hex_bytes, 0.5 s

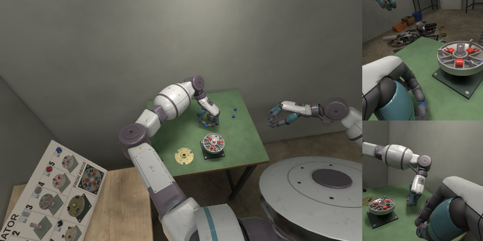R 433 844 584, -49 86 -15, -70 -28 66, 0, tips 20 51 153, 30 65 155, 5 64 154. L 143 1002 682, -11 95 -28, -95 -3 30, 0, tips 24 -42 133, 28 -70 136, 9 -54 87. Base. Camera 1029, 0 81 58, 100 0 0

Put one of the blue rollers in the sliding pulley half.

800800800800800800FFF8008008008008008008008008009DF71863477179E794FFF8008008008008008008007FF7E6800800800
